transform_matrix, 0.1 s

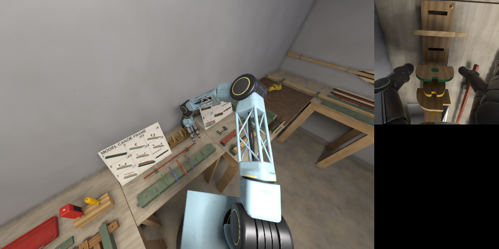R 728 304 75, 0 0 -100, -70 -72 0, 104, tips 0 -65 176, 30 125 157, 0 62 178, -30 125 157. Base. Camera 18 214 951, 66 9 -74, 13 -99 0
matrix: 0.716 -0.698 0.003 0.728 -0.698 -0.716 -0.002 0.304 0.003 0.000 -1.000 0.075; gripper: 0.104; thumb: 0.000 -0.065 0.176; index: 0.030 0.125 0.157; middle: 0.000 0.062 0.178; ring: -0.030 0.125 0.157
base: 0.000 0.000 0.000

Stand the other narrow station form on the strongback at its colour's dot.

matrix: 0.717 -0.697 0.003 0.728 -0.697 -0.717 -0.002 0.305 0.003 -0.001 -1.000 0.074; gripper: 0.098; thumb: 0.000 -0.061 0.176; middle: 0.000 0.057 0.178
